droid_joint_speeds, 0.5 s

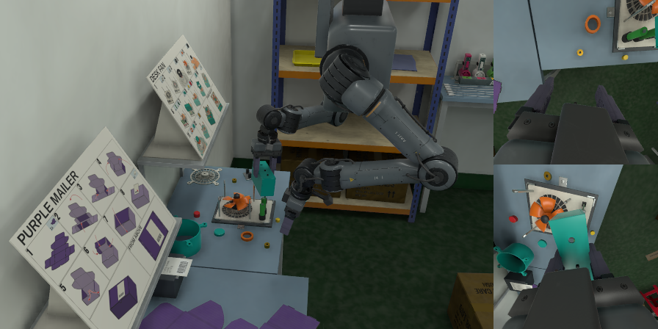R joints -2 12 -54 120 23 -103 101, 275 -2 186, 6 10 -99, -93 -37 -9, 47. L joints -57 11 -6 137 -8 -65 8, 167 201 136, 24 -10 -97, -23 -97 4, 82. Torso joints 600. Base. Camera 101 1527 1134, 13 -85 -51, -99 -15 0

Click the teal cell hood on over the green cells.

[0.14, 0.02, -0.10, -0.13, 0.15, -0.14, 0.56, 0.56, 0.00, 0.00, 0.00, 0.00, 0.01, 0.00, 0.00, 0.13, 0.000, 0.000, 0.000, 0.000]
